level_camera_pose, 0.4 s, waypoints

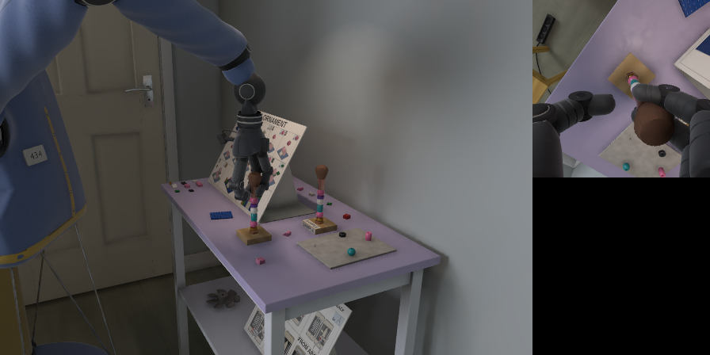R -40 386 1063, -1 100 1, 45 0 90, 18, tips 0 -18 159, 15 22 162, -15 23 162. Base. Camera 508, 0 30 95, 100 0 0
R490596516499600501545500590018t500500500i500500500m500500500 B500500500

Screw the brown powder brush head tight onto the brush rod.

R488597513499600500552501585022i500494501m500513503
